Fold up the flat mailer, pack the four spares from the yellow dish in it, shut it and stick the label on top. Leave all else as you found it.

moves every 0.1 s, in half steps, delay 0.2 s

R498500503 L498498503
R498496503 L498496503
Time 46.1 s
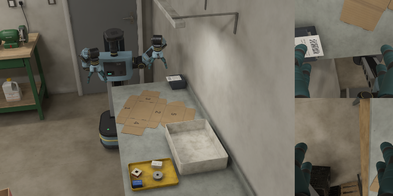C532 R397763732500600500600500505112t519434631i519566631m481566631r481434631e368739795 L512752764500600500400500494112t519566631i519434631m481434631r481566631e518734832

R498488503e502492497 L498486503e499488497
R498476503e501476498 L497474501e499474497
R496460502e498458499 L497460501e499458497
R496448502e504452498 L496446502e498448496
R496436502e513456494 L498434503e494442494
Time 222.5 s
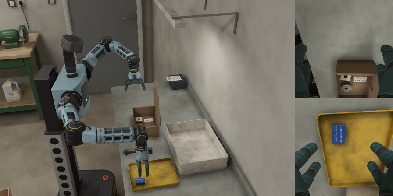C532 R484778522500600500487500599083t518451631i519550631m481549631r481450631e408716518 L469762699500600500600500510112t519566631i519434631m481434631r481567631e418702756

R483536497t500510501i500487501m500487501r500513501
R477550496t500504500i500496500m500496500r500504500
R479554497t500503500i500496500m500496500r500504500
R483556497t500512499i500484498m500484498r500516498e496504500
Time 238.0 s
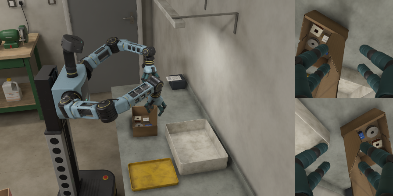C532 R504748605500596527407490535049t518467631i519533631m481533631r481468631e442706548 L498748688504596474587510548048t519532631i519468631m481468631r481532631e432698743

R515548458533406464500 L512548551472596458500
R510542494527420470500 L511542516476582465500
R504532549518446481500 L511532458484556476500
R497518575509472489500 L509520429491530488500
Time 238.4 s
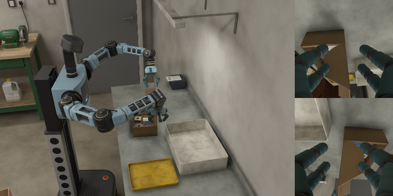C532 R507756597499589545402509480049t518467631i519533631m481533631r481468631e438715541 L500756697505589456599492494048t519532631i519468631m481468631r481532631e427708752

R495508560 L504508442
L498502471
hold
hold
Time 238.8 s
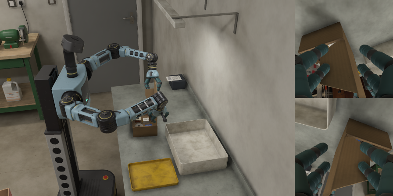C532 R507759607496587549408517464049t518467631i519533631m481533631r481468631e441719544 L502759688503587450596484477048t519532631i519468631m481468631r481532631e431712750

hold
L500498500
hold
hold
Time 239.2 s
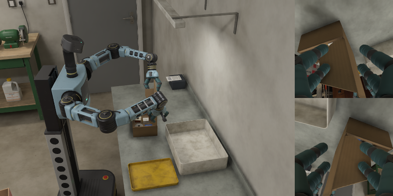C532 R507759607497587549408517464049t518467631i519533631m481533631r481468631e441719544 L501759688503586450596483477048t519532631i519468631m481468631r481532631e431712750

R497498498
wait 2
R493500524 L495498474501500498500
R487500546 L493498449e516488481
R483500557 L488498437501498498500
